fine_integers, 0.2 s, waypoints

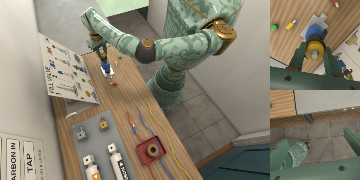R 306 -378 294, 42 10 -90, 30 -95 4, 110. L 560 28 176, 0 0 -100, 82 58 0, 34. Base. Camera 497 585 725, -11 -46 -88, -97 22 1
30553,-37799,29374,-29959,-4698,-6915,11000,56039,2804,17574,-14419,-27884,42,3423,0,0,0

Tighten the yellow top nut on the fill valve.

30535,-37857,29348,-29956,-4697,-6924,11000,56077,2519,17623,-20681,-23712,79,2453,9,-3,-1
